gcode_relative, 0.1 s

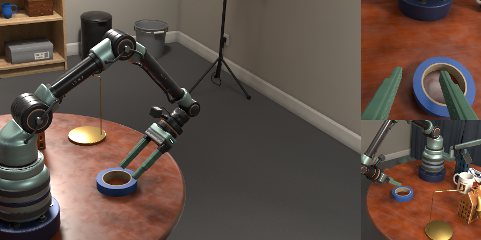R 298 29 71, -78 -8 -62, -9 100 0, 54. Camera -254 -1153 858, 46 77 -44, 87 -49 5

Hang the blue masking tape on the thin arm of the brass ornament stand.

G91 G1 X-2.5 Y-0.2 Z-6.0
